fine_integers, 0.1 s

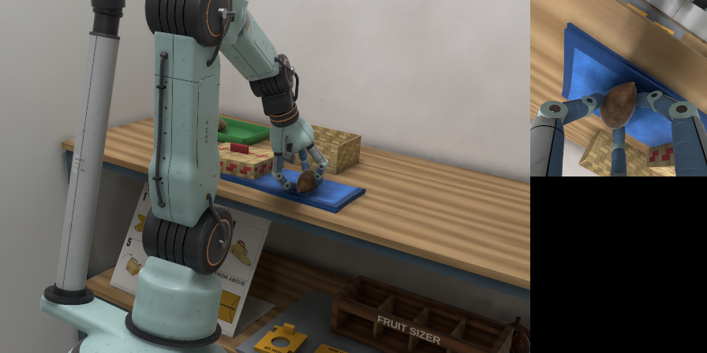R 362 4 39, 38 -14 -91, 4 99 -14, 45, tips 0 -29 146, 27 16 146, -27 16 146. Base. Camera -813 -689 536, 78 53 -34, 57 -82 4
36156,394,3929,187,27370,-2035,4524,0,-2924,14617,2686,1630,14602,-2687,1587,14617,0,0,0

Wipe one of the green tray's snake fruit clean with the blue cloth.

36468,-244,3834,206,27874,-4132,3038,0,-2001,14311,1442,893,14192,-1400,825,14160,8,16,3
